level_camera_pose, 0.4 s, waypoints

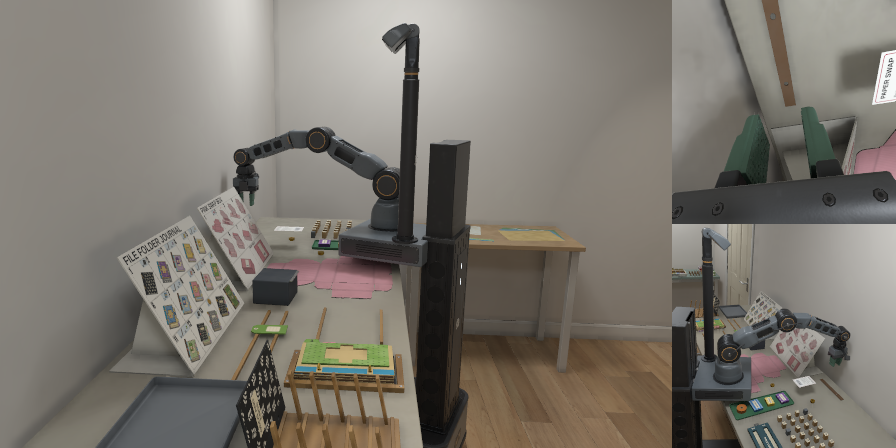R -366 403 2140, 1 100 0, 100 -1 -7, 32. Base. Camera 581, 0 22 97, 100 -1 0
R408601785501600500600499493032 B500500500

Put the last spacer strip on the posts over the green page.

R408642784501600500600499493032
